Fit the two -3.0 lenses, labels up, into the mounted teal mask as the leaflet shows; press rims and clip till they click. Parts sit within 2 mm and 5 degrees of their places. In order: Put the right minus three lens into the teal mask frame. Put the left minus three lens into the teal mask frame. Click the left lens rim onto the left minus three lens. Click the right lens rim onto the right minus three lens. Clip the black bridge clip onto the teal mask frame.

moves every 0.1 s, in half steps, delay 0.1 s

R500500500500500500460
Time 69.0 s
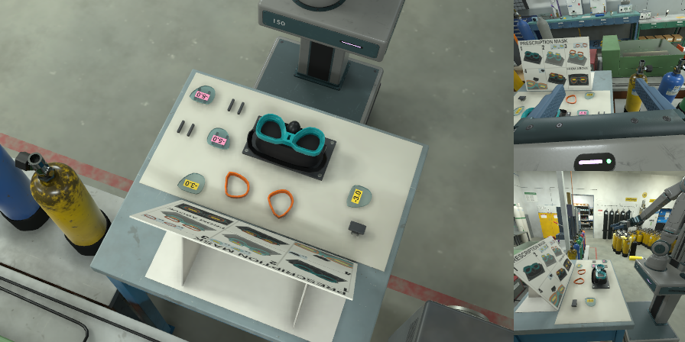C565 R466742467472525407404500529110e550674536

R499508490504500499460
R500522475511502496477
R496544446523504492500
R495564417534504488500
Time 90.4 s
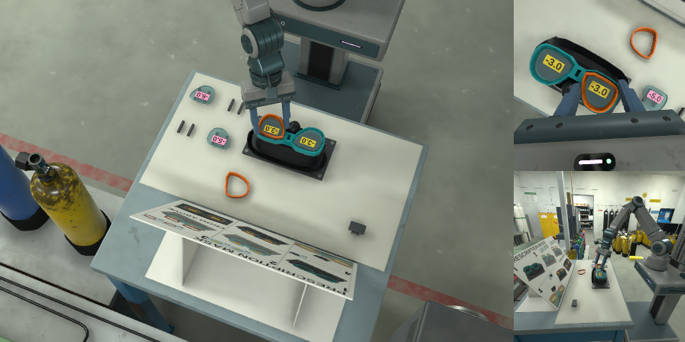C565 R509802418509592462403500477058e478699508

R498522501
R498522501
hold
R501520502502502499500
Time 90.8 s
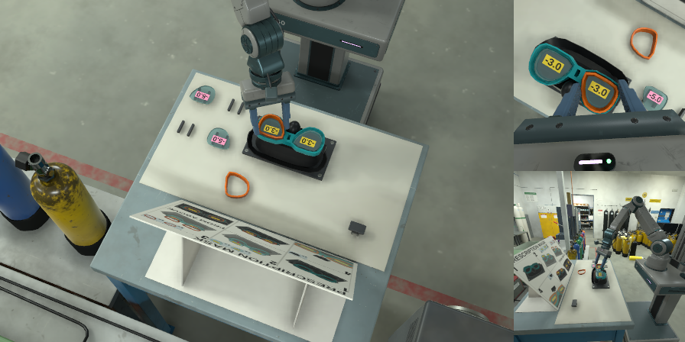C565 R509802418509592461403499477058e478699508

hold
hold
R499514503
R499508503
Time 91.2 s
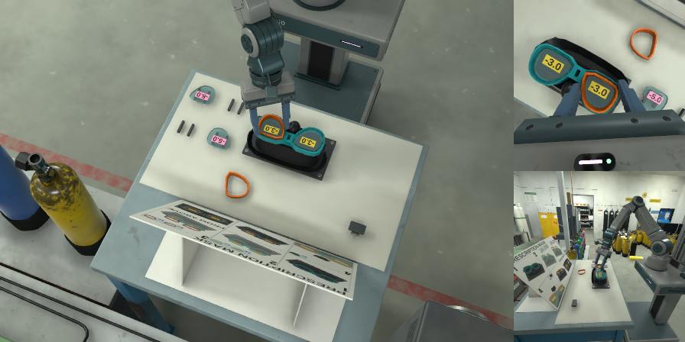C565 R509802418509592461403499477058e478698508

R501502502
R501498502
hold
R501496502
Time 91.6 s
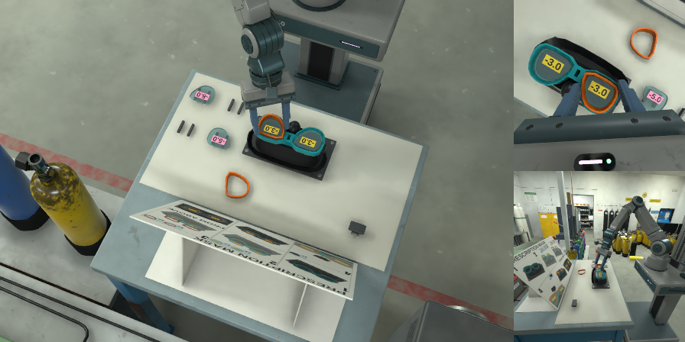C565 R509802418508592462403499477058e478698508

hold
hold
R501496502502502499510
R501496502502502499509
hold
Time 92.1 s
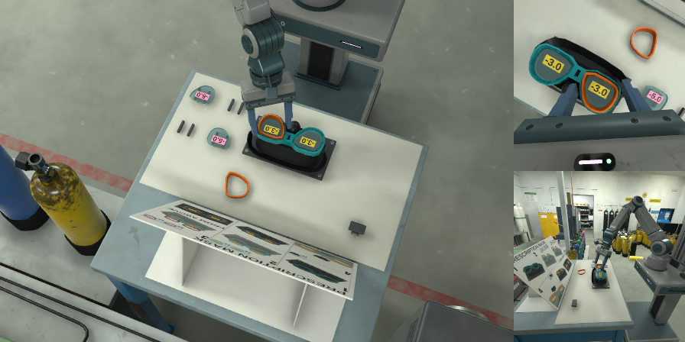C565 R509802418508592463403500477067e478698508

R498500501500500500500
R499496498
R499490498
R490482484502514499516
R472474461504538499500
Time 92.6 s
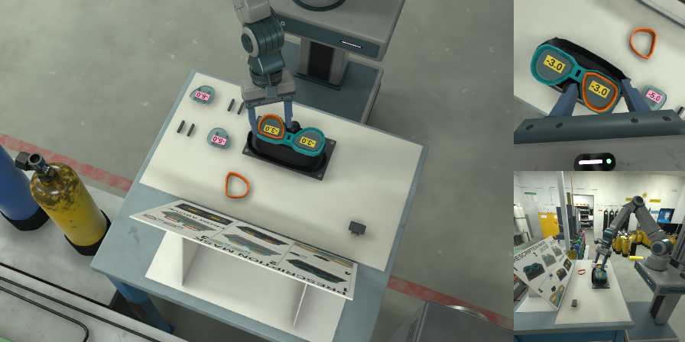C565 R509801418508592463403499477067e478698509

R462480443506556500500
R459492442506562500500
R461506448506564500500
R463514454506566500500
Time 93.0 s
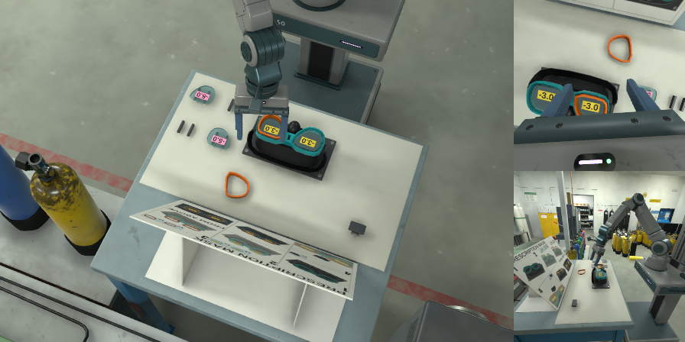C565 R502797408496594465401500512083e486695500

R466522457506566498500
R467528460506564498500
R469538464505564496500
R471548465505564496500
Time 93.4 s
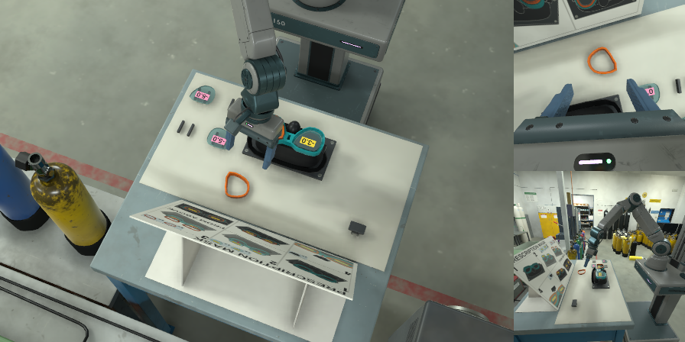C565 R494801399483595475417500556083e491698486

R478552472503556497500
R485546482501538497500e498536456
R493530492502522499500e496524476
hold
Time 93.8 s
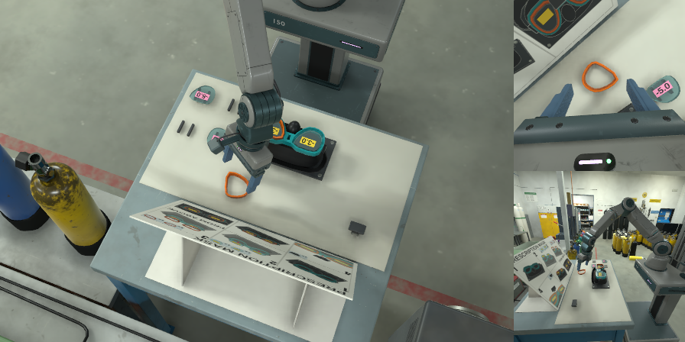C565 R490811393478596485444501583083e492706474

R500502500
hold
hold
hold
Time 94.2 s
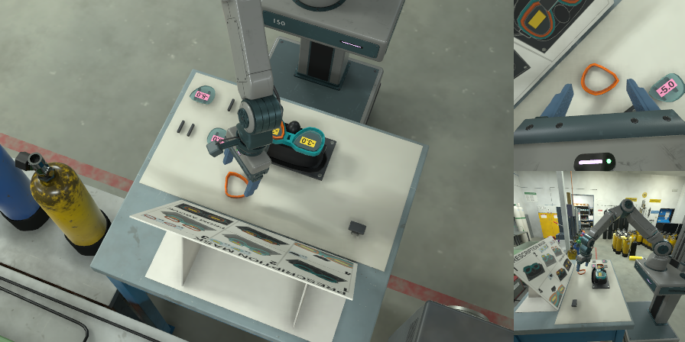C565 R489813393478596486448500585083e492707473

R492516494498498501500
R485530493
R487534494500498500500
R495524498
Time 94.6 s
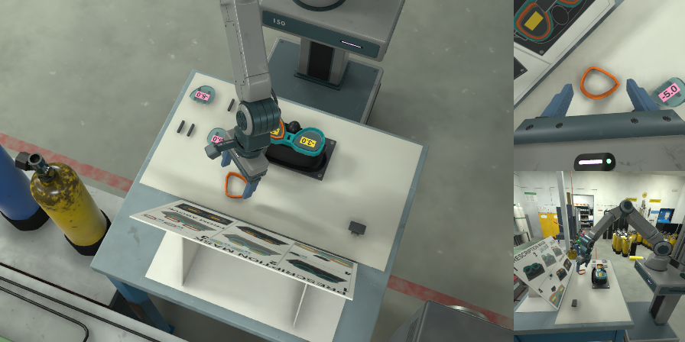C565 R488816392478596485447500585083e491709472

R502516499
R502508499
R500504500
hold
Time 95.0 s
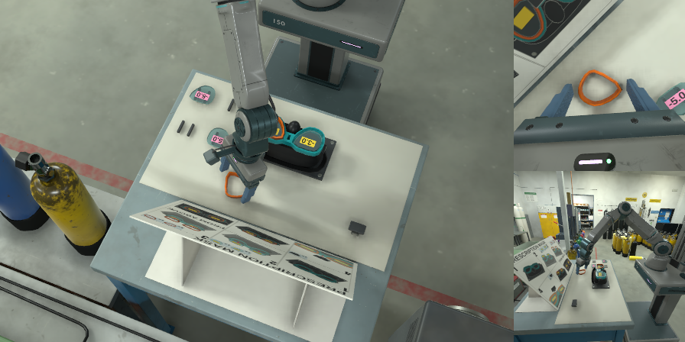C565 R487820391478596486447500585083e490711470

R500500500498500501482
hold
hold
hold
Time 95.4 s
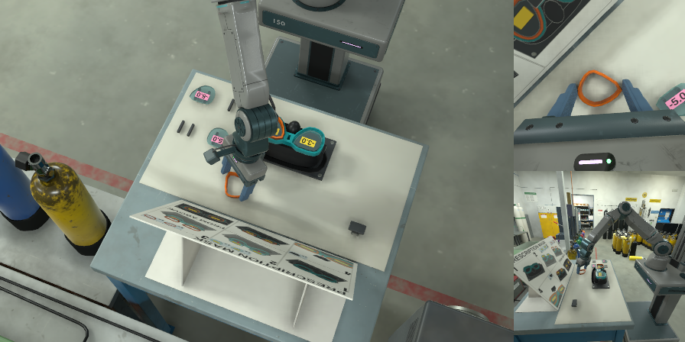C565 R487820391477596485446501584070e490711470

hold
R500500500500500500493
R500500500500500500504
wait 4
R500492500
R503478501500496500500
R518444509500476500500
R537414517500454500500
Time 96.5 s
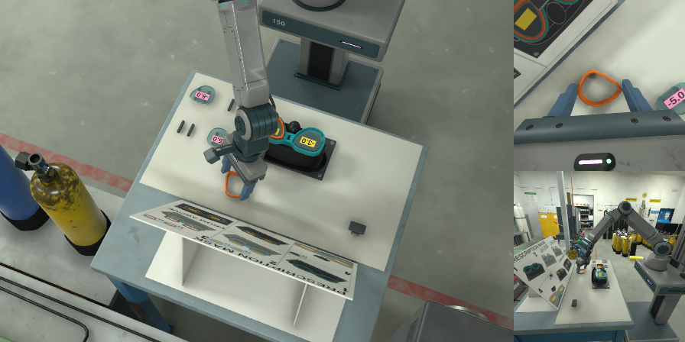C565 R487818391477596485446501584070e491710471

R553408526500440500500
R562426532502434499500
R569446534502432499500
R572456537499432498500
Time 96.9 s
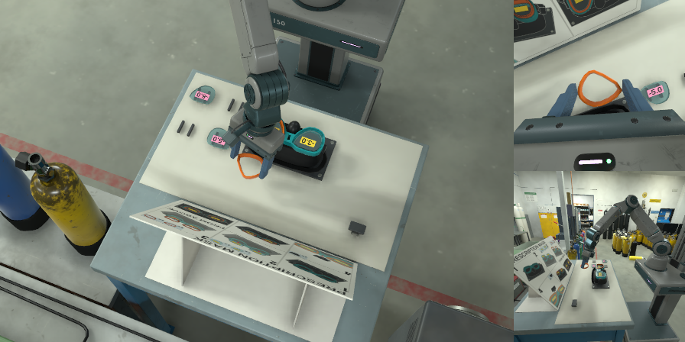C565 R497801396484596477418500557070e491700483

R577464539499432498500e483486548
R581472544502432499500e478494541
R590486547502434499500
R593498550499438498500
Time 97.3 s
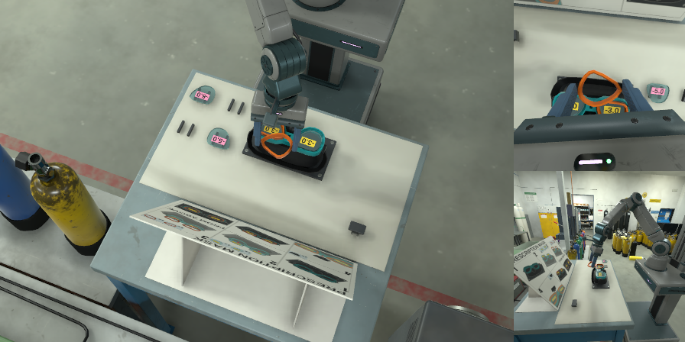C565 R515793406498596473400500505070e488695495

R573512540499454498500
R545520527502472499500
R520518510502488499500
R508508504
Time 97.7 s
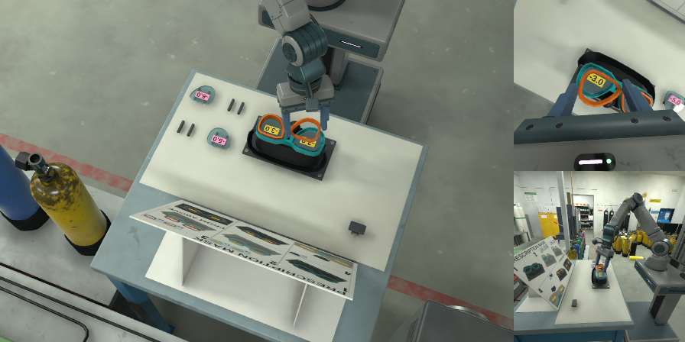C565 R528795413506596474403500477070e487696496

hold
hold
R500506494
R502512487
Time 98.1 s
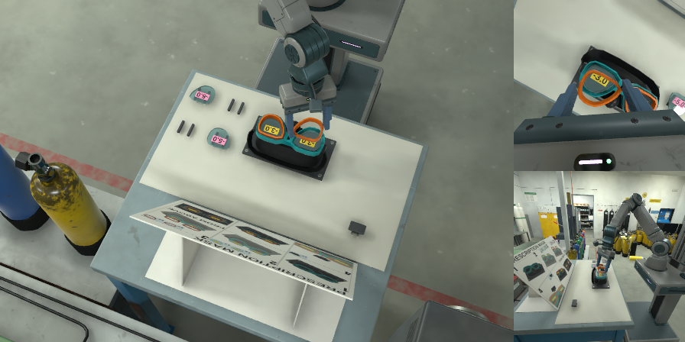C565 R529796413507596474403500476070e487696495

R502516487499500498500
R501518491499500498490
R501518497
R502518499
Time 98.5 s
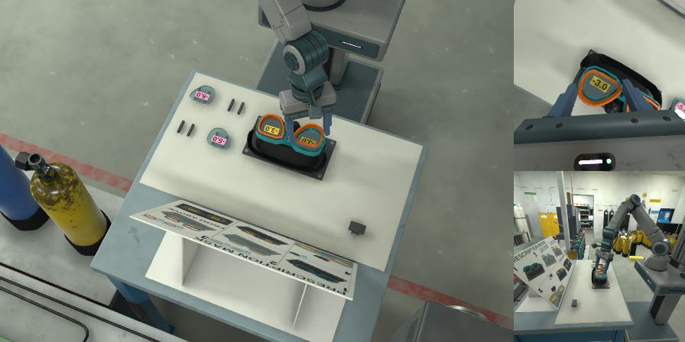C565 R529799411508596474403501476070e486698492

R500516500
R500512500
R500512500
R500512500
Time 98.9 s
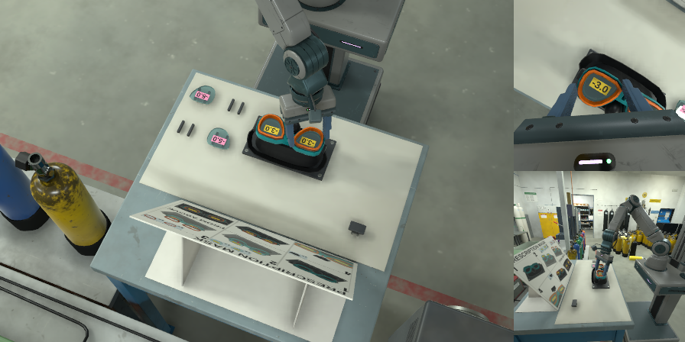C565 R529802411508596474403501476070e486699490

R498516501
R498518501
R498520501
hold
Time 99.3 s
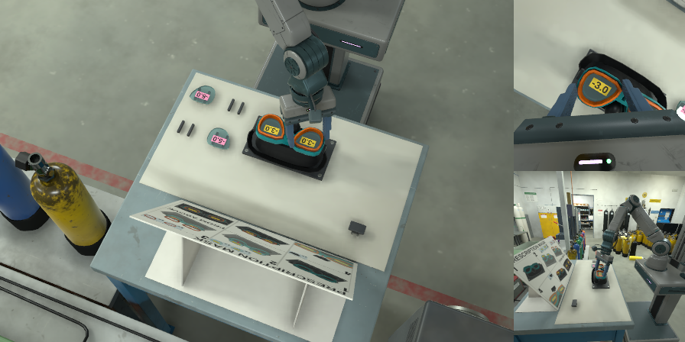C565 R529803411508596473403501476070e486699490

hold
R500512500
R500506500
R500502500
R500498500
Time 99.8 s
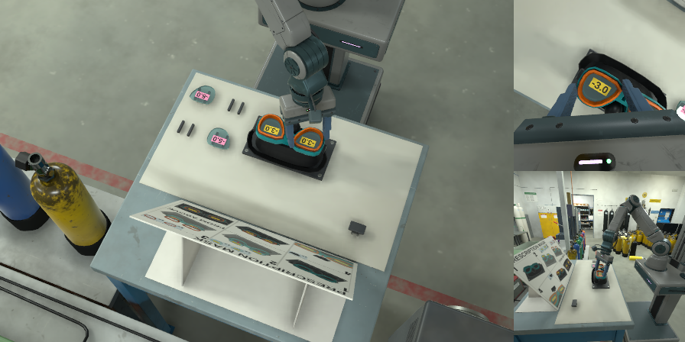C565 R529803411508596473403501476070e486699490

R500496500
hold
R500494500
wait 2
R500494500500500500510
R500494500500500500509
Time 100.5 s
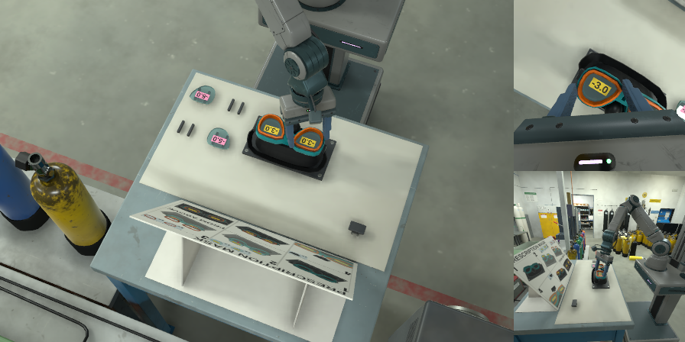C565 R529802411508596474403501475080e487699490

hold
hold
R500498500
R500490500
R511480477497508499469
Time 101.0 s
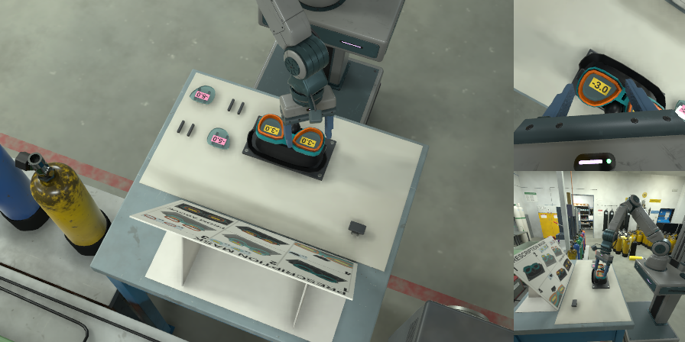C565 R529801411508596474403501476079e486699491

R535472437494520500500
R555478403489532499500
R563494389483542500500
R562510392477546501500e592506418
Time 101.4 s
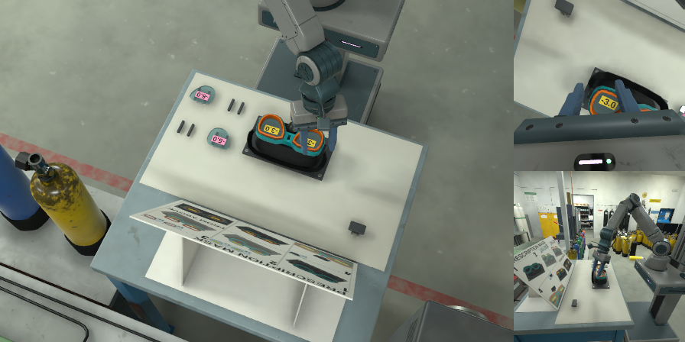C565 R537797397503595468400501492048e498698479

R562520396473546503500
R559532400470544506500
R557542400469540509500
R550544417473532507500
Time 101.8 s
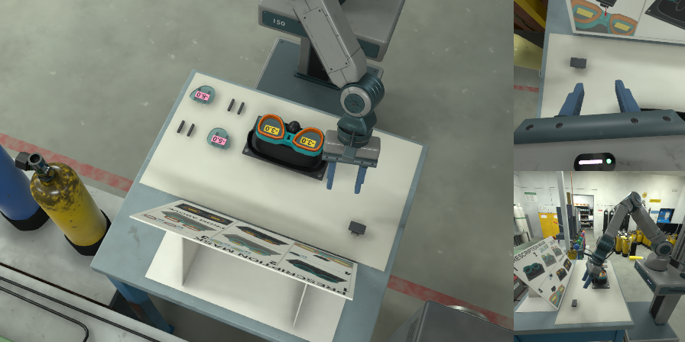C565 R549802375488587452403500524048e519703462

R534540444481520506500
R514526472489510504500
R503512490
hold
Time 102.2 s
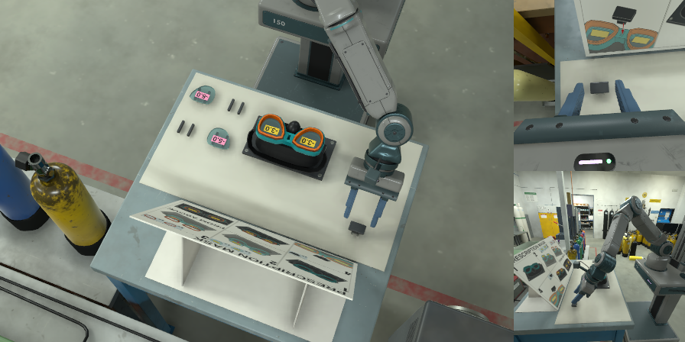C565 R555809365478581445407500537048e527710454

R501500502500500500500
hold
R500500500
R497508497
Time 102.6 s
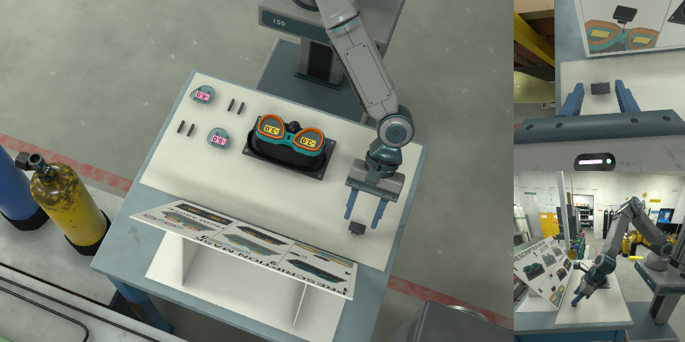C565 R556809365478580445407500537048e527709454

R494524489
R494532487
R496530493e494522483
R499518498500500500500
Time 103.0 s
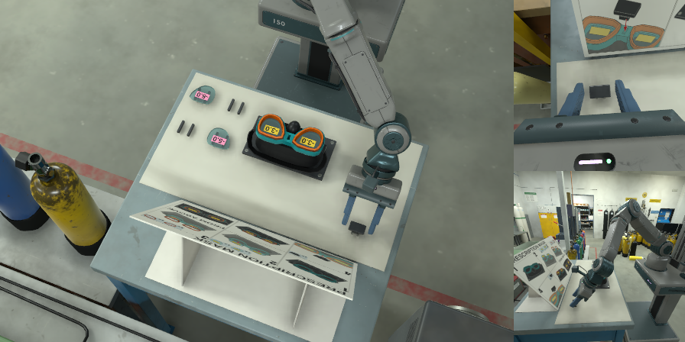C565 R555814363478581445407500537048e527713451

R500512500
R500506500
hold
hold
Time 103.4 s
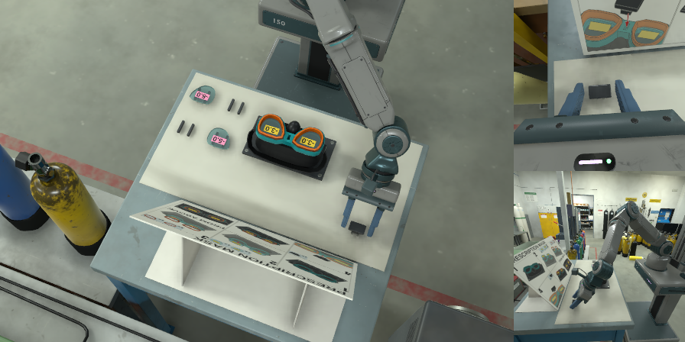C565 R555816363478581445407500537048e526714451

R500500500500500500482
hold
hold
hold
